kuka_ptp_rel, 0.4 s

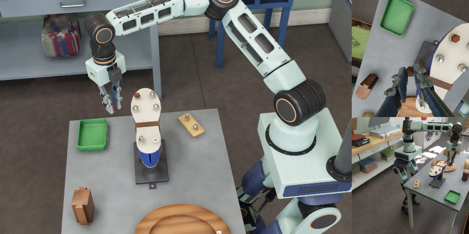R joints 59 59 84 83 -58 89 -105, 552 -142 265, -1 1 -100, -80 -61 0, 15. Torso joints 381. Base. Camera 447 863 1267, -6 -68 -73, -99 10 -2

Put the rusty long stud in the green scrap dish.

PTP_REL {A1 -9.57, A2 8.38, A3 -7.45, A4 -20.94, A5 -5.14, A6 0.49, A7 -5.55}
GRIP(9.7)
